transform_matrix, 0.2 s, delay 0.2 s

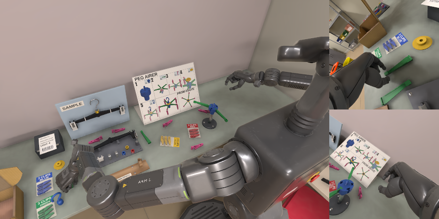R 484 -283 1043, 37 27 -89, 86 25 44, 11, tips 15 29 124, 15 66 125, 6 44 74, -10 40 66, -22 39 60. L 428 650 819, 0 -1 -100, 6 -100 1, 12, tips 15 -28 124, 15 -66 125, 7 -43 74, -10 -40 66, -21 -39 60. Base. Camera -151 476 1709, 64 -35 -68, -46 -89 1
right matrix: -0.342 0.862 0.373 0.484 0.929 0.250 0.273 -0.283 0.143 0.440 -0.887 1.043; gripper: 0.011; thumb: 0.015 0.029 0.124; index: 0.015 0.066 0.125; middle: 0.006 0.044 0.074; ring: -0.010 0.040 0.066; little: -0.022 0.039 0.060
left matrix: 0.998 0.061 0.001 0.428 0.061 -0.998 -0.006 0.650 0.001 0.006 -1.000 0.819; gripper: 0.012; thumb: 0.015 -0.028 0.124; index: 0.015 -0.066 0.125; middle: 0.007 -0.043 0.074; ring: -0.010 -0.040 0.066; little: -0.021 -0.039 0.060
base: 0.000 0.000 0.000

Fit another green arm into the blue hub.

right matrix: -0.342 0.863 0.372 0.484 0.929 0.249 0.275 -0.283 0.145 0.440 -0.886 1.043; index: 0.015 0.065 0.126; middle: 0.006 0.043 0.074; ring: -0.010 0.041 0.066; little: -0.021 0.039 0.059
left matrix: 0.998 0.061 0.001 0.428 0.061 -0.998 -0.005 0.650 0.001 0.005 -1.000 0.813; thumb: 0.015 -0.027 0.124; index: 0.015 -0.067 0.125; ring: -0.010 -0.041 0.065; little: -0.022 -0.039 0.059
